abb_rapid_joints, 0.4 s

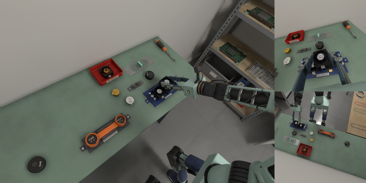R joints -14 8 -52 137 -73 -31 -127, 498 -192 90, 77 -5 -63, -6 -100 0, 59. Torso joints 252. Base. Camera 366 335 722, 27 -47 -84, -71 -68 15
MoveAbsJ [-13.9,8.1,-51.6,137.0,-73.4,-31.2,-127.1], vmax, fine, tool0;
g_MoveTo 58.9;
Set_torso [252.5];
Set_base [0.0,0.0,0.0];

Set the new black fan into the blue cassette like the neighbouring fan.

MoveAbsJ [-12.3,14.4,-54.9,137.7,-68.0,-37.6,-131.3], vmax, fine, tool0;
g_MoveTo 49.2;
